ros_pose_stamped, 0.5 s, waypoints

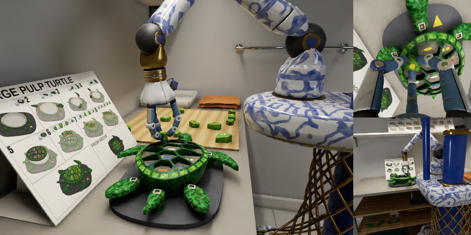R 456 245 912, -8 -5 -100, -70 72 2, 22, tips 0 -18 146, 17 9 146, -17 9 146. Base. Camera 272 847 1149, 22 -93 -29, -97 -23 -1
pose: {position: {x: 0.4562, y: 0.2445, z: 0.9118}, orientation: {x: 0.376, y: -0.926, z: 0.008, w: 0.046}}
gripper: {position: 0.0216}
thumb: {thumb_x: 0.0000, thumb_y: -0.0182, thumb_z: 0.1462}
index: {index_x: 0.0166, index_y: 0.0094, index_z: 0.1455}
middle: {middle_x: -0.0166, middle_y: 0.0095, middle_z: 0.1458}
base: {forward: 0.0000, left: 0.0000, turn_left: 0.000}

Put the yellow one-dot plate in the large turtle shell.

pose: {position: {x: 0.4539, y: 0.2468, z: 0.9082}, orientation: {x: 0.375, y: -0.926, z: 0.008, w: 0.046}}
gripper: {position: 0.0065}
thumb: {thumb_x: 0.0000, thumb_y: -0.0140, thumb_z: 0.1441}
index: {index_x: 0.0103, index_y: 0.0070, index_z: 0.1435}
middle: {middle_x: -0.0098, middle_y: 0.0067, middle_z: 0.1432}
base: {forward: 0.0000, left: 0.0001, turn_left: 0.000}
